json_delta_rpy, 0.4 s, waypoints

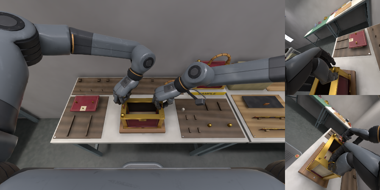R 394 -88 926, 1 1 -100, 0 100 1, 0, tips 16 37 123, 24 54 125, 6 52 123, -14 42 57. L 438 88 931, 1 0 -100, 60 -80 1, 24, tips 16 -27 123, 25 -68 125, 6 -67 124, -13 -41 66. Base. Head 0 55. Camera 122 0 1405, 57 0 -82, 0 -100 0

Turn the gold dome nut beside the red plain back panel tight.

{"right": {"position": {"x": -1.0, "y": -1.4, "z": -3.7}, "rotation": {"roll": -0.3, "pitch": 0.1, "yaw": 0.2}, "thumb": {"thumb_x": 7.3, "thumb_y": 37.5, "thumb_z": -20.1}, "index": {"index_x": -2.0, "index_y": -26.7, "index_z": -14.9}, "middle": {"middle_x": 0.0, "middle_y": -17.1, "middle_z": -11.1}, "ring": {"ring_x": 0.2, "ring_y": -0.8, "ring_z": 0.4}}, "left": {"position": {"x": 3.1, "y": -0.9, "z": -1.8}, "rotation": {"roll": 0.0, "pitch": 0.4, "yaw": -1.3}, "grip": 0.16, "thumb": {"thumb_x": 1.0, "thumb_y": -4.0, "thumb_z": 0.0}, "index": {"index_x": -1.0, "index_y": 6.0, "index_z": -1.0}, "middle": {"middle_x": 0.0, "middle_y": 4.0, "middle_z": 0.0}, "ring": {"ring_x": -0.2, "ring_y": 0.0, "ring_z": 0.1}}, "head": {"pan": 0.1, "tilt": 0.0}}
